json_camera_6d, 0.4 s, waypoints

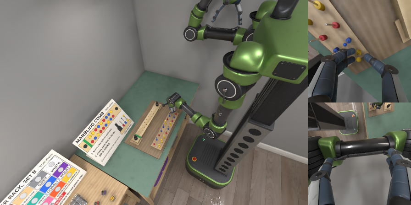R 423 -479 849, 10 65 76, -83 -37 42, 126, tips 0 -75 146, 12 74 147, -12 74 147. L 152 69 1297, 10 65 76, -35 -69 64, 19, tips 0 19 146, 12 -18 147, -12 -17 147. Base. Camera 1898, -9 -65 -76
{"right": {"position": [0.423, -0.479, 0.849], "rotation": [-0.551, 0.667, -0.501, -0.829, -0.369, 0.421], "gripper": 0.126, "thumb": [0.000, -0.075, 0.146], "index": [0.012, 0.074, 0.147], "middle": [-0.012, 0.074, 0.147]}, "left": {"position": [0.152, 0.069, 1.297], "rotation": [-0.933, 0.322, -0.159, -0.347, -0.690, 0.636], "gripper": 0.019, "thumb": [0.000, 0.019, 0.146], "index": [0.012, -0.018, 0.147], "middle": [-0.012, -0.017, 0.147]}, "base": [0.000, 0.000, 0.000]}

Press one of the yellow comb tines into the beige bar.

{"right": {"position": [0.423, -0.479, 0.849], "rotation": [-0.551, 0.667, -0.501, -0.829, -0.369, 0.421], "gripper": 0.126, "thumb": [0.000, -0.075, 0.146], "index": [0.012, 0.074, 0.147], "middle": [-0.012, 0.074, 0.147]}, "left": {"position": [0.154, 0.078, 1.308], "rotation": [-0.933, 0.321, -0.160, -0.346, -0.691, 0.634], "gripper": 0.014, "thumb": [0.000, 0.016, 0.145], "index": [0.012, -0.015, 0.147], "middle": [-0.012, -0.015, 0.147]}, "base": [0.000, 0.000, 0.000]}
